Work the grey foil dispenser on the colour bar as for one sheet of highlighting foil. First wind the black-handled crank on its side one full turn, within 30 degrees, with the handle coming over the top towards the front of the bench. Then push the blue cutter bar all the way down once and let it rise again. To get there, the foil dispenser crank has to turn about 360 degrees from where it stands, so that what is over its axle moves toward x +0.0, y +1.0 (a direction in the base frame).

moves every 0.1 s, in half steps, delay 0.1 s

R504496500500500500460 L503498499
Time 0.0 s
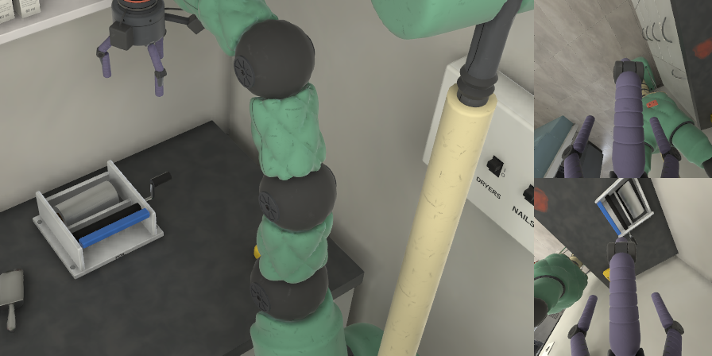C545 R461731535500600500443500582102e514666466 L453750348500600500443500582102e540675348

R505508503500502500460
R508528506500506500460
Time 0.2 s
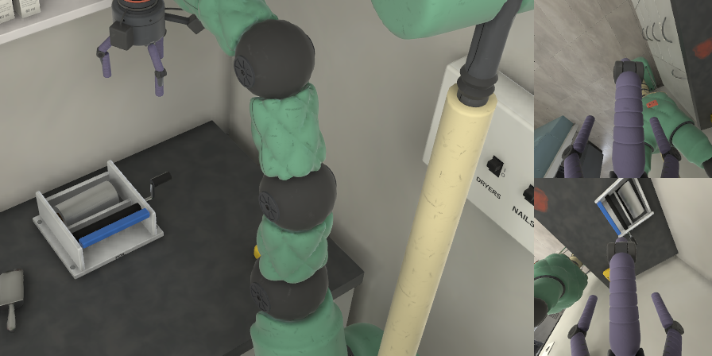C545 R462732536500600500443500582102e514666466 L453750348500600500443500582102e540675348

R511558514500514500500 L504496500
R516588521500520500460
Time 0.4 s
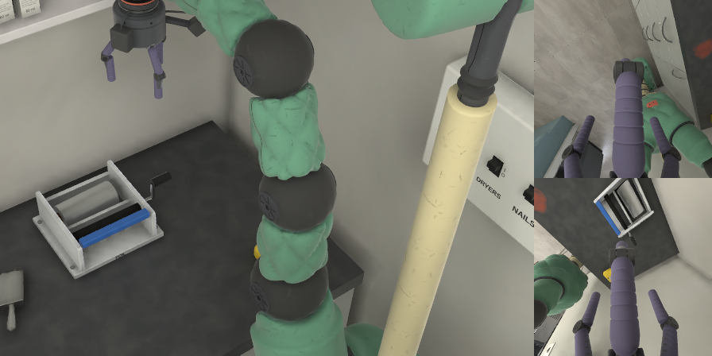C545 R462736536500600500445500584074e513666466 L453750348500600500443500582102e540675348

R518606527500524500466
R522616528500526500500
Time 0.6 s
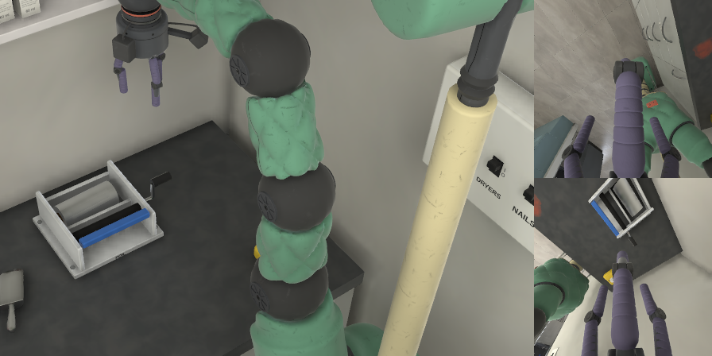C545 R463744539501600500451501587054e511667468 L453750348500600500443500582102e540675348

R521620530502528501500
R522622528502528501500
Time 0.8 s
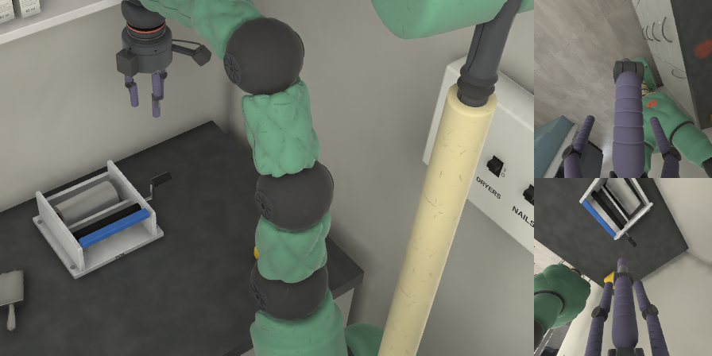C545 R464754541500600499458501591040e509668471 L453750348500600500443500582102e540675348

R522620528502528501500
R521620530502528501500
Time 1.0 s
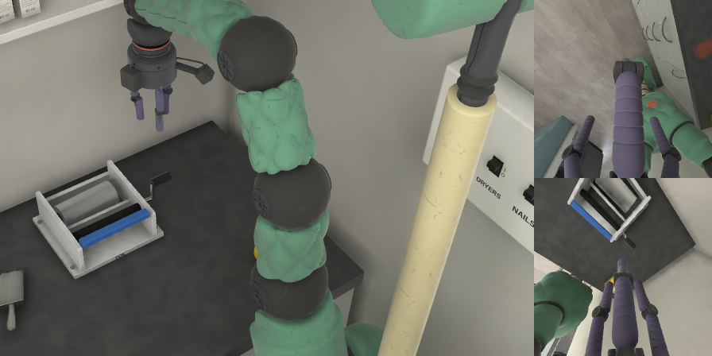C545 R466764544500600500465500594040e507670474 L453750348500600500443500582102e540675348

R521620530502526501500
R521620530502526501500
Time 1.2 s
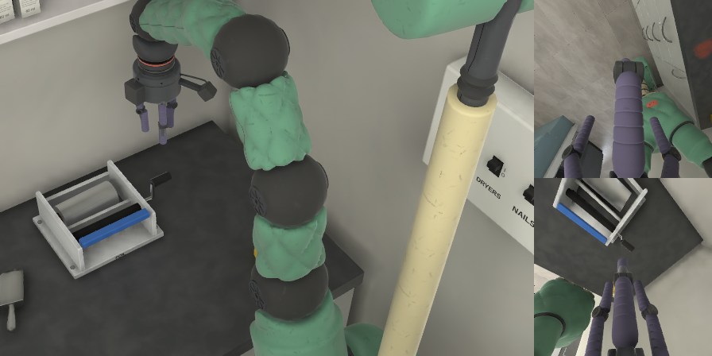C545 R467774546500600500472500596040e505673478 L454750348500600500443500582102e540675348

R518610527502524501500
R518594522500522500500
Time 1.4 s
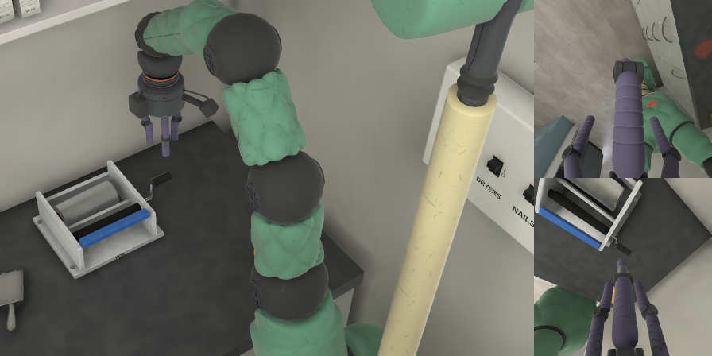C545 R469784549500600500479500598040e503676483 L453750348500600500443500582102e540675348

R514570518500518500500
R510548512502512501500
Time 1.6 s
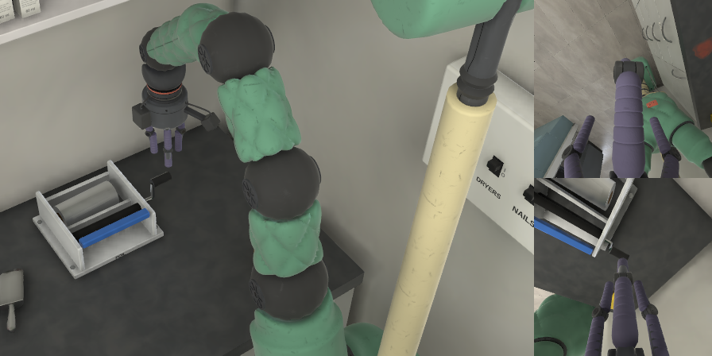C545 R470791550500600500485500599040e501678487 L453750348500600500443500582102e540675348

R506528505
R505512503502504501500
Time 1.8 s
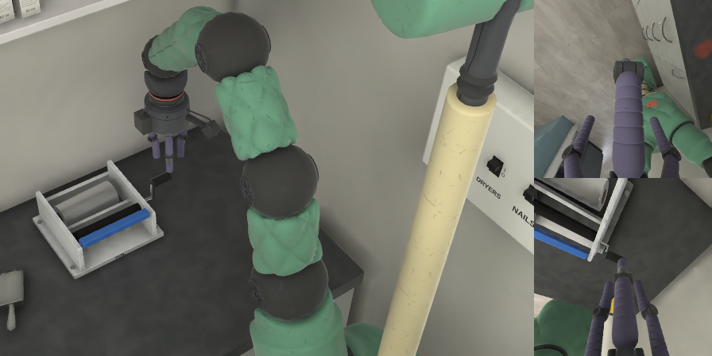C545 R470794551500600500487500599040e500680489 L453750348500600500443500582102e540675348

hold
hold
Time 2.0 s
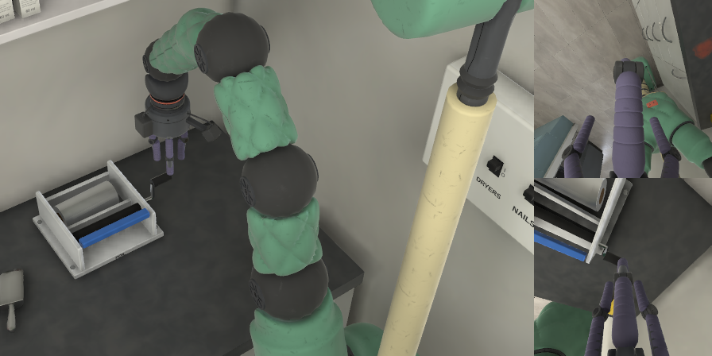C545 R470795551500600500488500599040e500680489 L454750348500600500443500582102e540675348

hold
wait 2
R504494500
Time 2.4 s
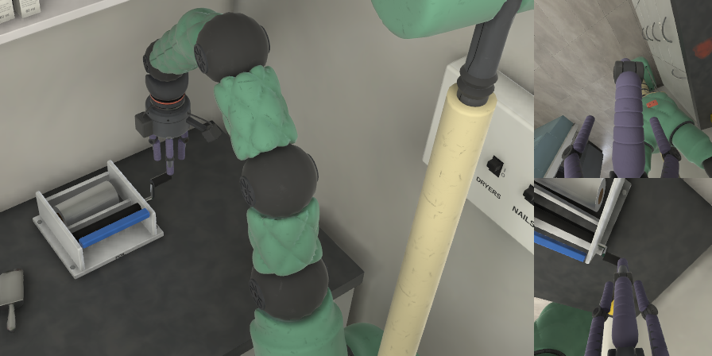C545 R470795551500600500488500599040e500680489 L453750348500600500443500582102e540675348

hold
R505494498
hold
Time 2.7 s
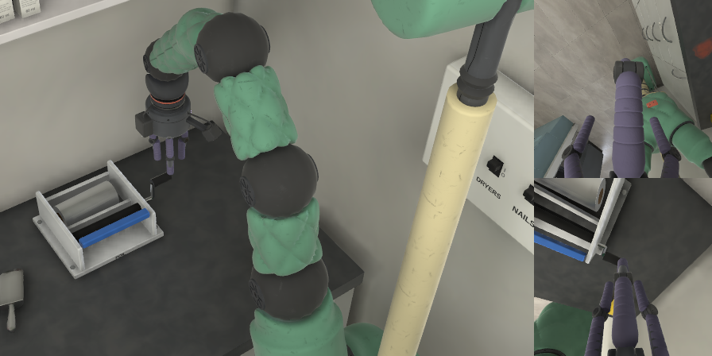C545 R470795551500600500488500599040e500680489 L453750348500600500443500582102e540675348

hold
hold
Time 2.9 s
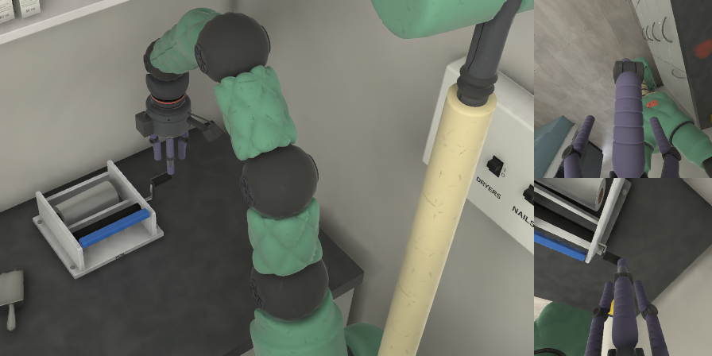C545 R471795551500600500488500599040e500680489 L454750348500600500443500582102e540675348

R503514499
R502532496
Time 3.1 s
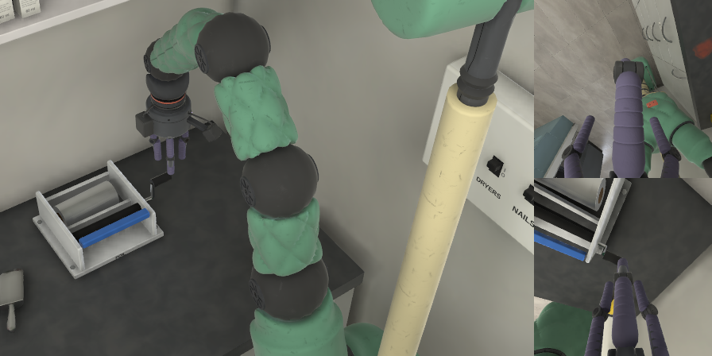C545 R471795551500600501488499599040e500680489 L454750348500600500443500582102e540675348

R503554495
R503564495
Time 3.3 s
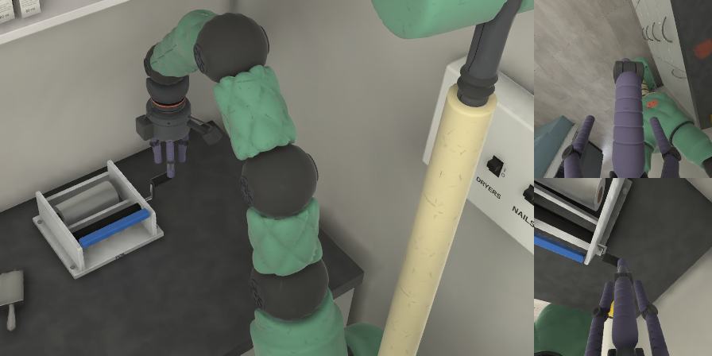C545 R470799551500600500488500599040e499681490 L454750348500600500443500582102e540675348

R502560496
R501548498500500500478
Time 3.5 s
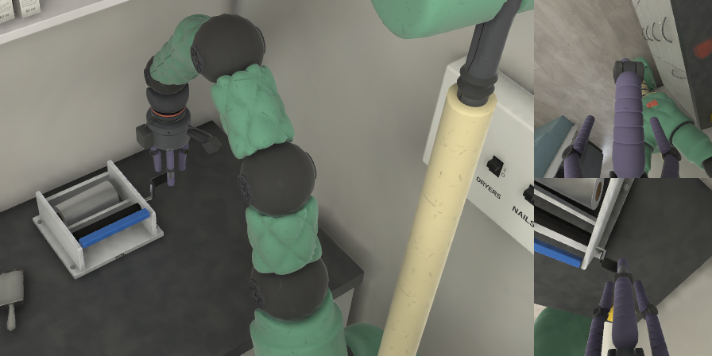C545 R470805550500600500488500599040e498684493 L453750348500600500443500582102e540675348

R503530499
R503516499
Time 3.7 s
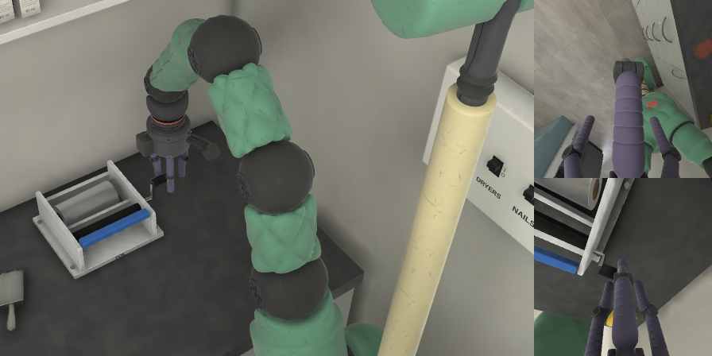C545 R470808550500600500488500599040e497685495 L453750348500600500443500582102e540675348

hold
R503500499
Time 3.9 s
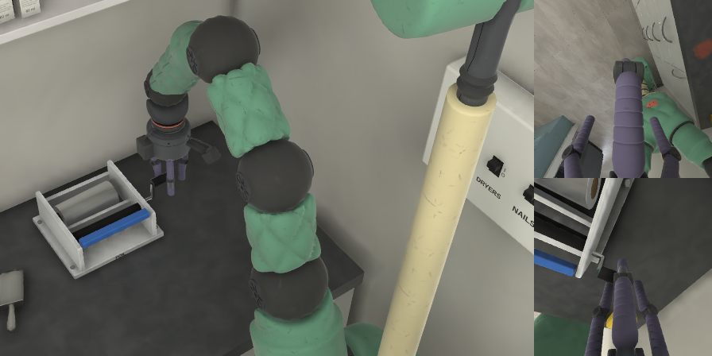C545 R470809550500600500488500599032e497686495 L454750348500600500443500582102e540675348

hold
hold
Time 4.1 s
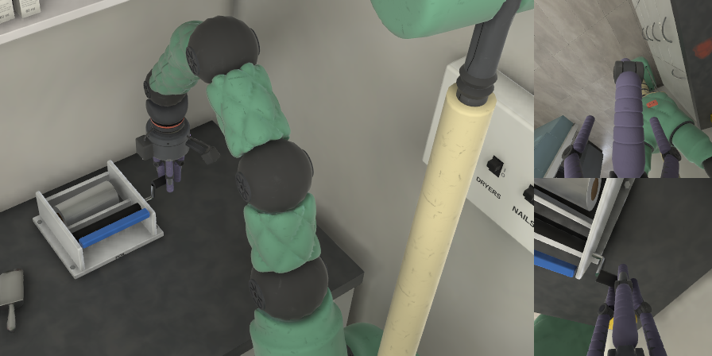C545 R470809551500600500488500599022e497686495 L453750348500600500443500582102e540675348

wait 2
R512502488
R519506478
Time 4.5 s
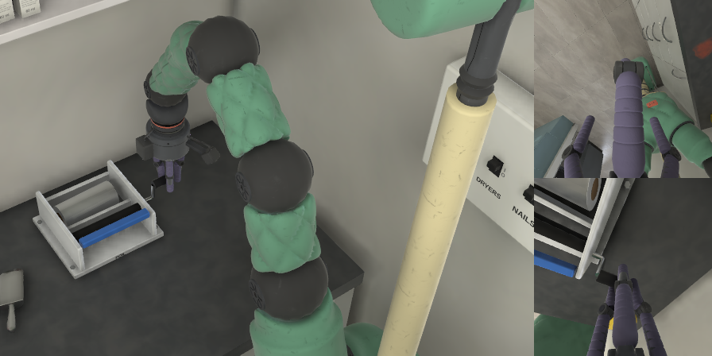C545 R470809551500600500488500599022e497685495 L453750348500600500443500582102e540675348

R531514464
R537524456498500499506
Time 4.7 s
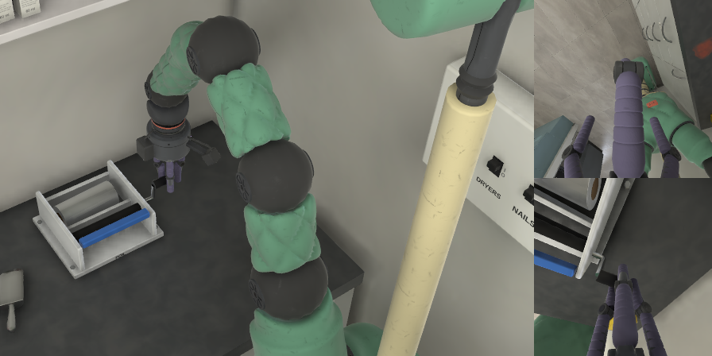C545 R471809549500600501488499599022e498685494 L453750348500600500443500582102e540675348

R537536456
R533542460
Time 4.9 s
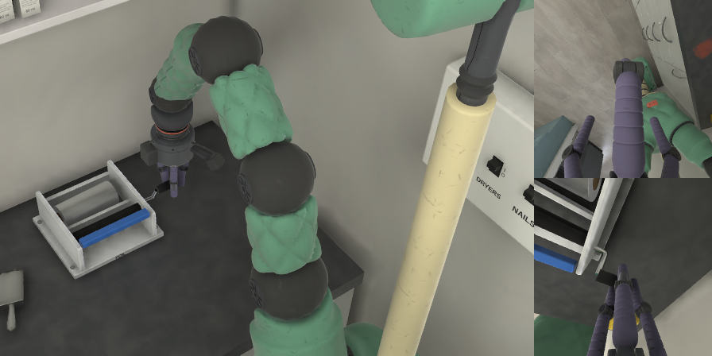C545 R473811546499600501488498599022e498684493 L454750348500600500443500582102e540675348

R522546473
R515548483
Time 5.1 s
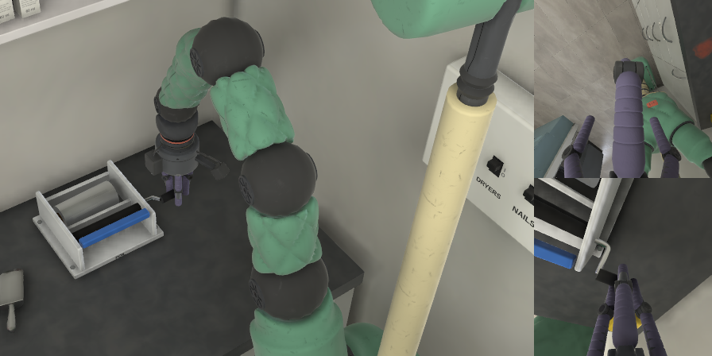C545 R475814544499600502488498599023e498685493 L453750348500600500443500582102e540675348

R504548497
R495550511
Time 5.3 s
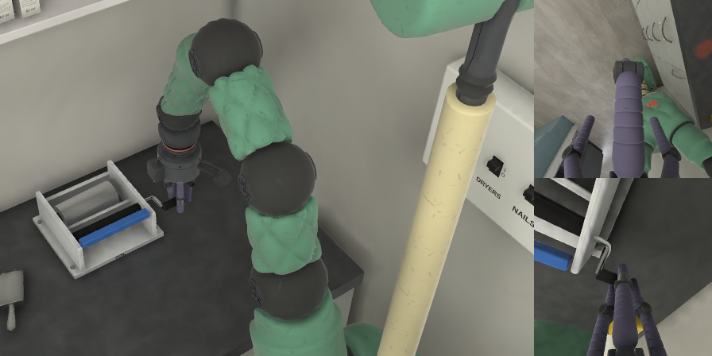C545 R476818544499600502488498599023e497687495 L453750348500600500443500582102e540675348

R483546525
R473540538
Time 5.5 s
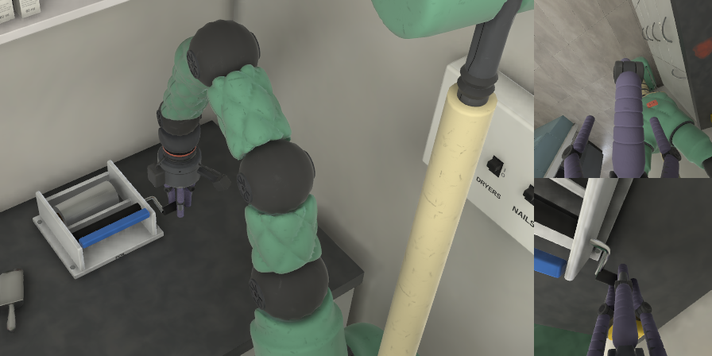C545 R475822544500600501488499599022e496691499 L454750348500600500443500582102e540675348

R464528551
R457512561
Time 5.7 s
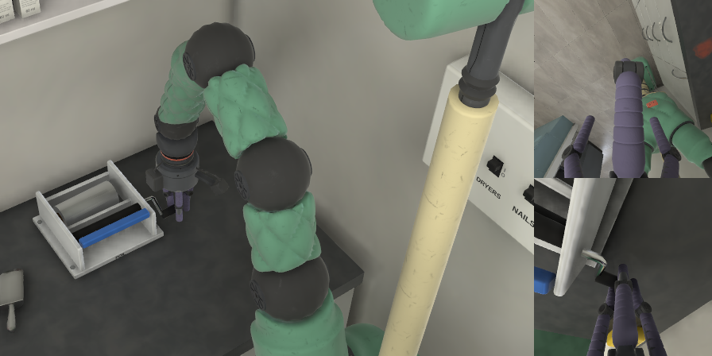C545 R474826546501600499488501599022e494695502 L454750348500600500443500582102e540675348

R452494568
R451476569
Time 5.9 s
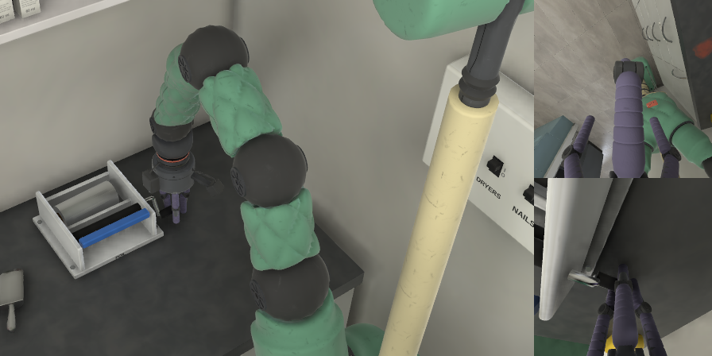C545 R471830549501600499488501599022e492697505 L454750348500600500443500582102e540675348

R459466558
R467464546
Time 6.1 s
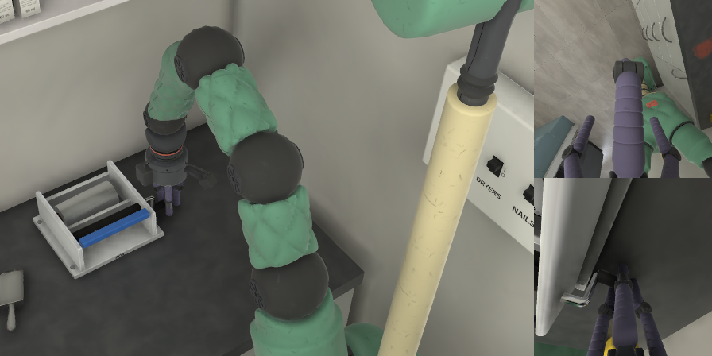C545 R467828555501600500488500599022e491698506 L453749348500600500443500582102e540675348

R473454538
R480448528
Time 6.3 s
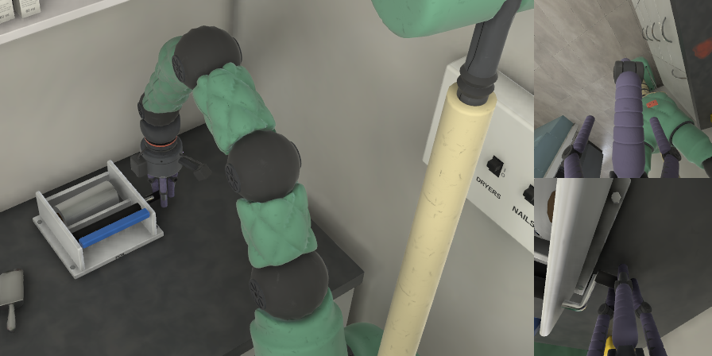C545 R465826558501600500488500599022e490698507 L453750348500600500443500582102e540675348

R488442516
R497438505
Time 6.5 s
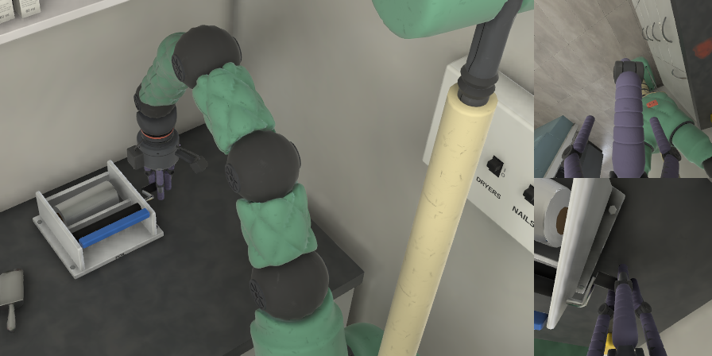C545 R464822560501600499488501599022e491697506 L454750348500600500443500582102e540675348

R506436492
R517436479
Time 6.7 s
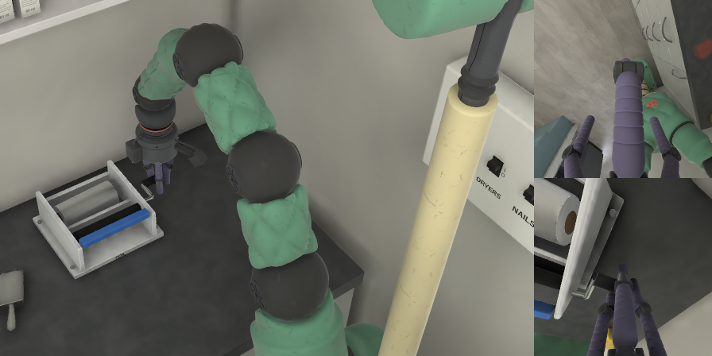C545 R464819559501600500488500599022e492695504 L454750348500600500443500582102e540675348

R525442468
R532450458
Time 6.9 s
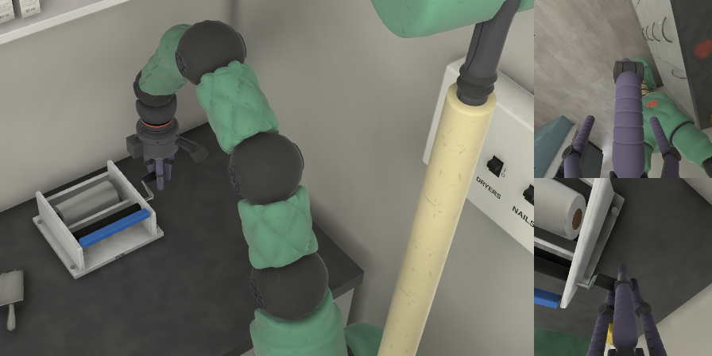C545 R465814558500600501488499599022e494691501 L453750348500600500443500582102e540675348

R533466456
R530480461
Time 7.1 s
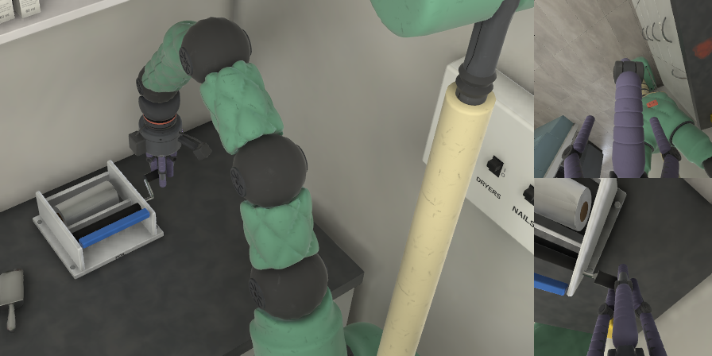C545 R467810555500600501488498599022e496687497 L453750348500600500443500582102e540675348

R521492470
hold
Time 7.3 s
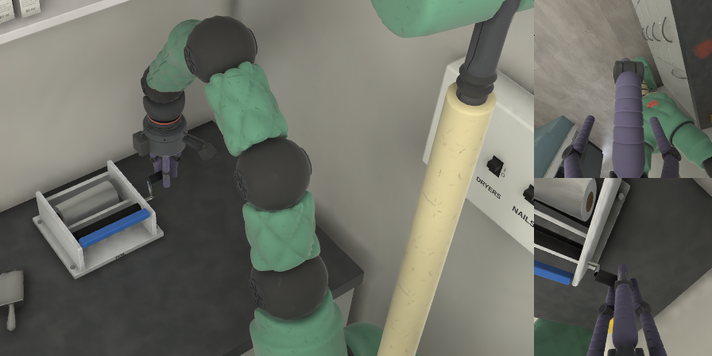C545 R469809553499600502489498599022e497686495 L454750348500600500443500582102e540675348

hold
R507502490
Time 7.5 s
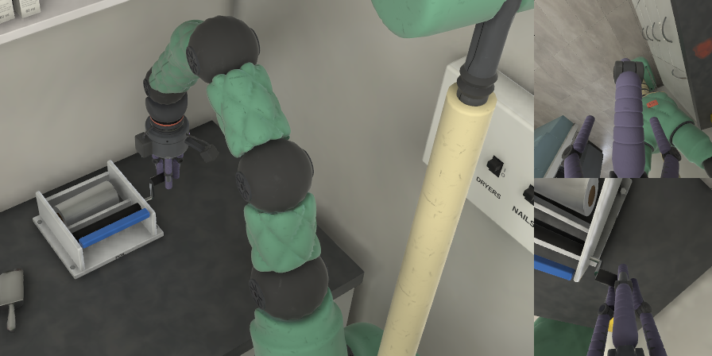C545 R469808552499600502489498599022e497686495 L454750348500600500443500582102e540675348

hold
hold
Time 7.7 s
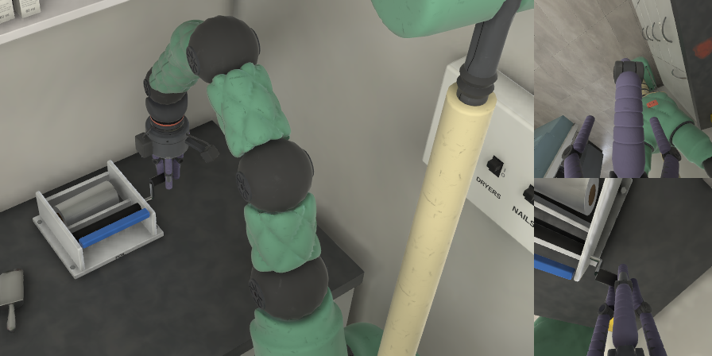C545 R469808552499600502489498599022e497686495 L454750348500600500443500582102e540675348

R506500492496500498512
R506494492
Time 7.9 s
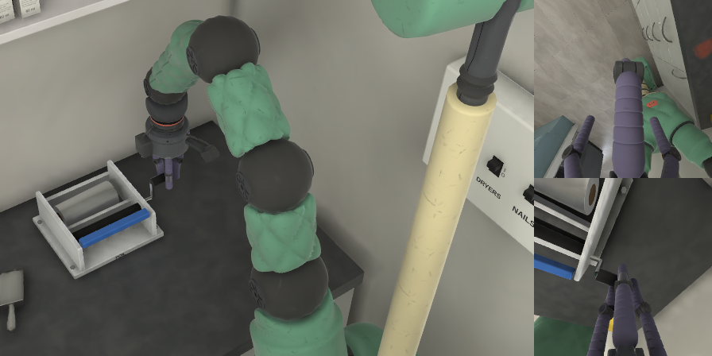C545 R469808552499600502489498599022e497686495 L454750348500600500443500582102e540675348

R506484492
R505470494
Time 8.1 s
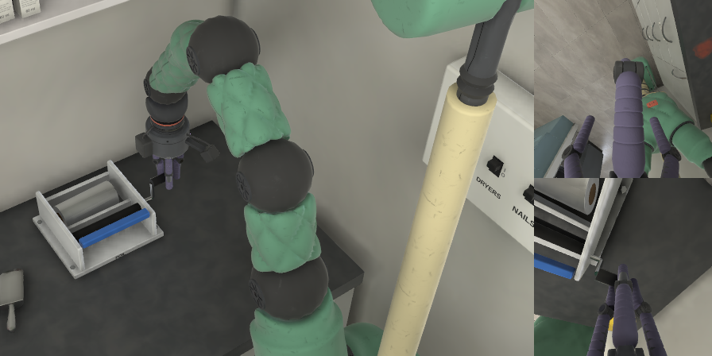C545 R470808552500600501489499599025e497685495 L454750348500600500443500582102e540675348

R500452496
R495444491
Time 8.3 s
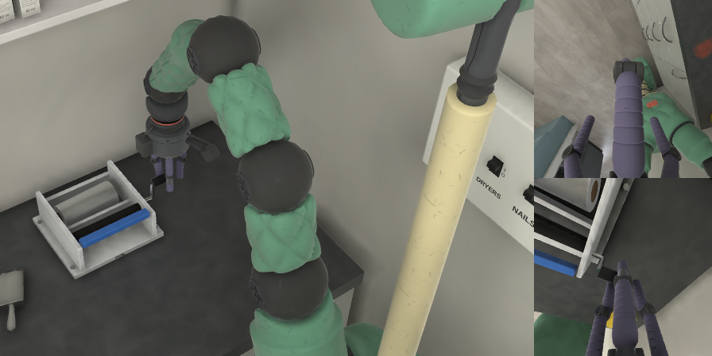C545 R470806551500600500489500599034e498684493 L454750348500600500443500582102e540675348

R483446476
R466456455500500500466
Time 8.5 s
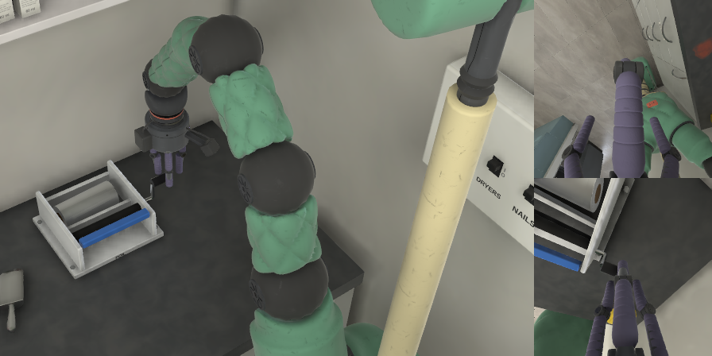C545 R469802550500600500489500599034e499682491 L454750348500600500443500582102e540675348

R446470432
R432486411
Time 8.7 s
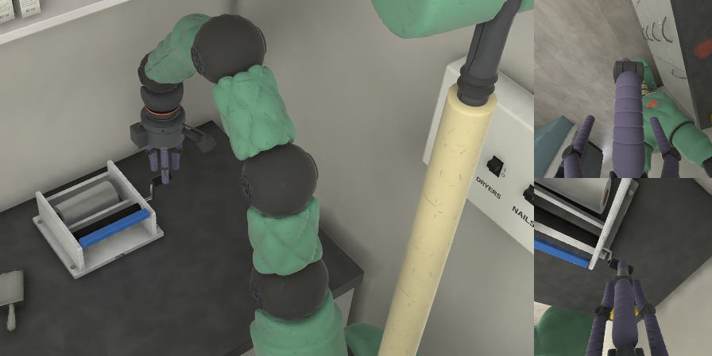C545 R466798547500600501489499599034e499680488 L454750348500600500443500582102e540675348

R422500400
R419512396
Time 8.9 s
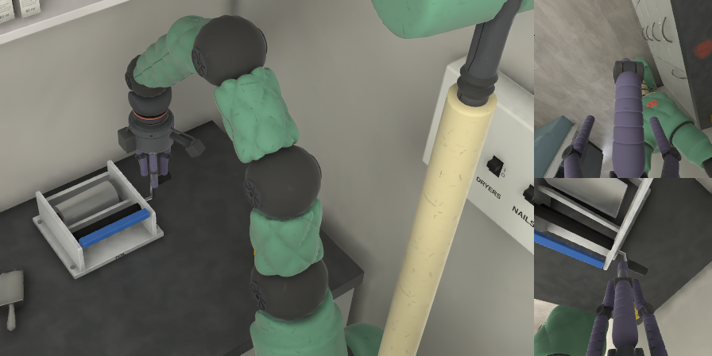C545 R460798539501600501489499599016e499679485 L453750348500600500443500582102e540675348

R427526409
R442538423
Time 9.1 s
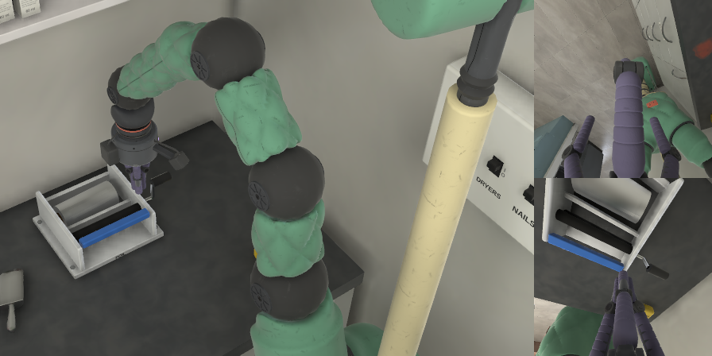C545 R453799531501600501489499599002e498679484 L453750348500600500443500582102e540675348

R463548449
R479548470
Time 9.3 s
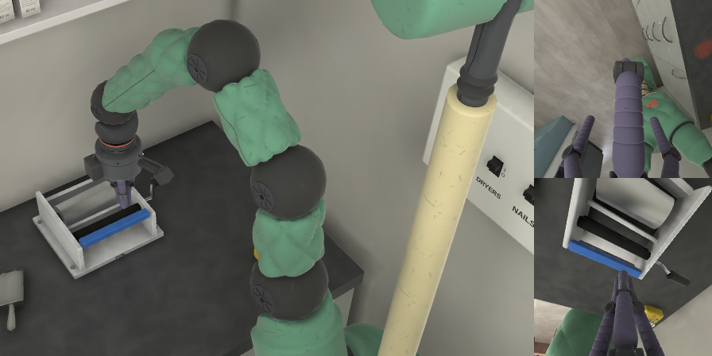C545 R448802525501600501489499599002e496681484 L453750348500600500443500582102e540675348

R492544485
R499538493499500502500
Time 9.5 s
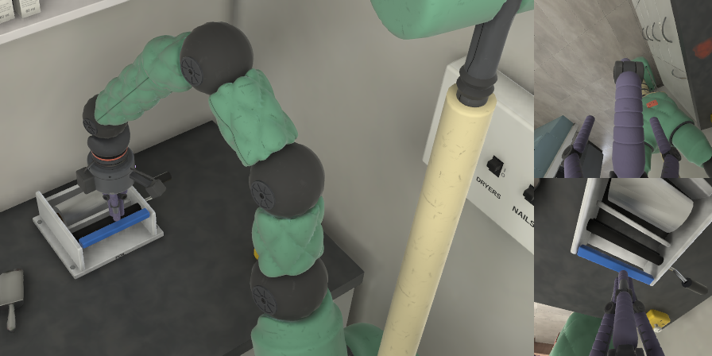C545 R447807523501600500489500599002e494682486 L453750348500600500443500582102e540675348

R501532498
R503526499
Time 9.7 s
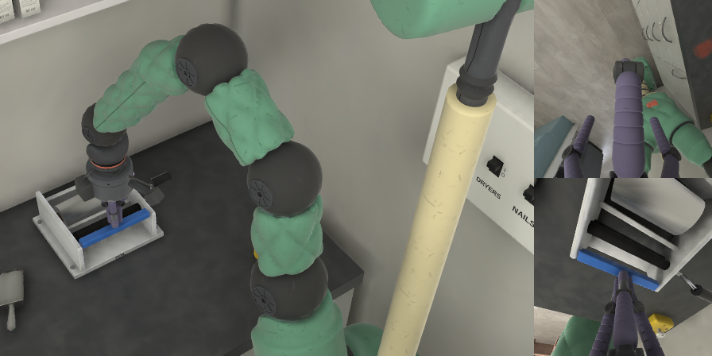C545 R446810522500600500489500599002e492684487 L454750348500600500443500582102e540675348

R502522501
R503520499
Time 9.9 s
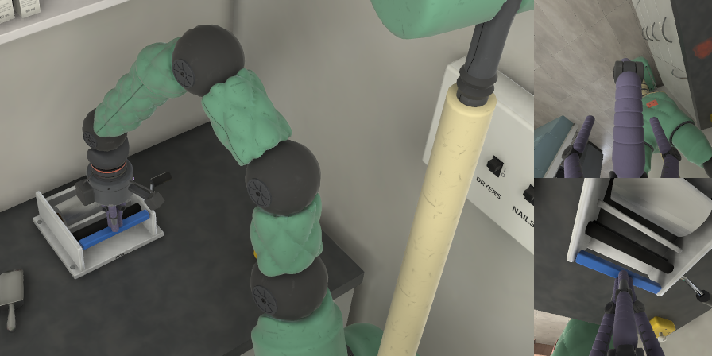C545 R446812522500600500489500599002e491685488 L454750348500600500443500582102e540675348

R503518499
R503518499
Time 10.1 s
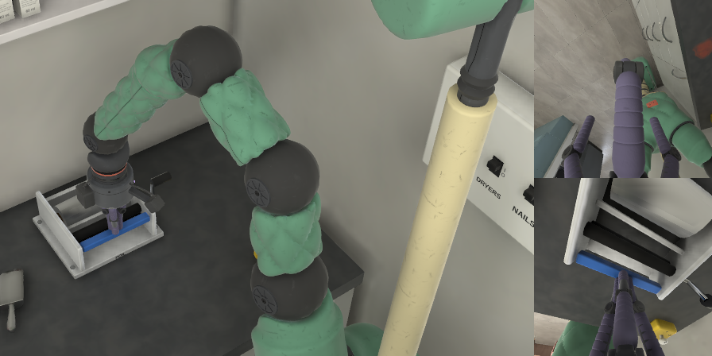C545 R446813522500600500489500599002e491685488 L454750348500600500443500582102e540675348

R503520499
hold
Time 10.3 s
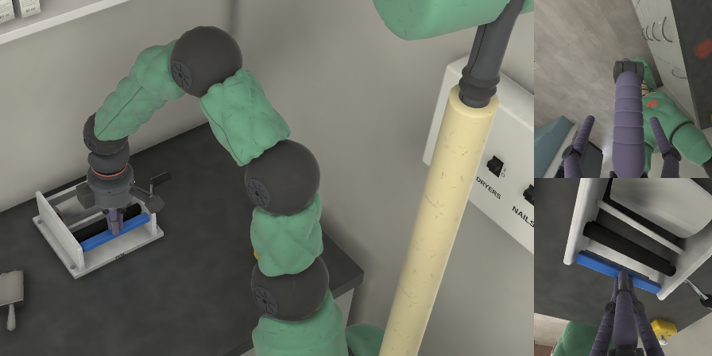C545 R446813522500600500489499599002e491685488 L454750348500600500443500582102e540675348

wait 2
R503498499
R503474499
